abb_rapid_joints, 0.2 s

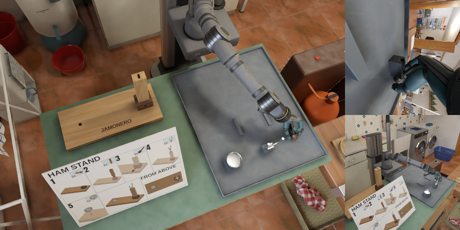R joints 16 69 52 47 -7 35 -111, 732 144 24, 71 0 -71, -1 100 0, 22, tips 13 16 104, 13 63 105, 5 37 62. Torso joints 463. Base. Camera 895 -456 1087, -36 14 -92, 34 94 1
MoveAbsJ [15.9,69.1,51.8,46.7,-6.8,35.1,-111.4], vmax, fine, tool0;
g_MoveTo 21.5;
Set_thumb [12.7,15.7,104.3];
Set_index [13.1,63.1,105.0];
Set_middle [5.2,36.6,62.3];
Set_torso [463.3];
Set_base [0.0,0.0,0.0];

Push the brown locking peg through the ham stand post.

MoveAbsJ [15.5,69.6,51.7,45.9,-6.7,35.1,-111.0], vmax, fine, tool0;
g_MoveTo 17.5;
Set_thumb [12.7,19.7,104.3];
Set_index [13.1,60.1,105.0];
Set_middle [5.2,36.7,61.7];
Set_base [0.1,0.0,0.0];
